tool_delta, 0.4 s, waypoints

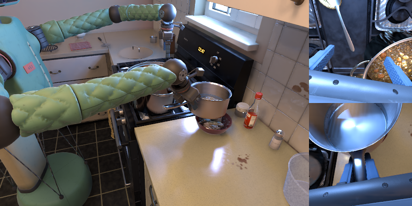R 155 469 672, 43 86 29, 60 -3 -80, 20. L 68 403 1116, 0 100 0, 6 0 -100, 110. Camera 635, 0 56 83, 100 0 0

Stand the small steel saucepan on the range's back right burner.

R565483538526506458480 L500500500
